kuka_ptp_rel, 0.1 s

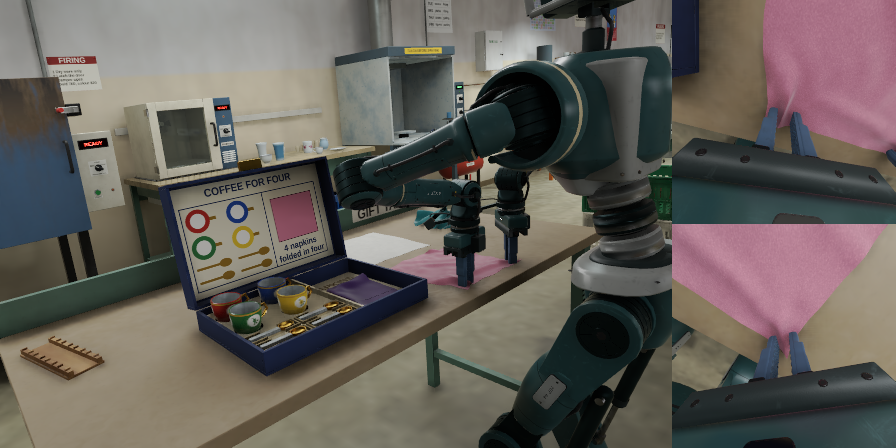R joints 70 36 -110 129 -124 78 51, 263 -109 15, 1 -1 -100, 75 -66 1, 16. L joints 70 31 -108 126 -122 79 105, 269 85 15, 1 1 -100, 6 -100 -1, 19. Torso joints 420. Base. Camera -370 1011 449, 74 -63 -24, -66 -74 -10

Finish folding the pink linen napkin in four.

R: PTP_REL {A1 0.05, A2 0.20, A3 -0.02, A4 0.09, A5 0.03, A6 -0.04, A7 -0.09}
R: GRIP(37.0)
L: PTP_REL {A1 0.71, A2 0.08, A3 -0.74, A4 0.20, A5 0.17, A6 -0.57, A7 0.29}
L: GRIP(47.9)
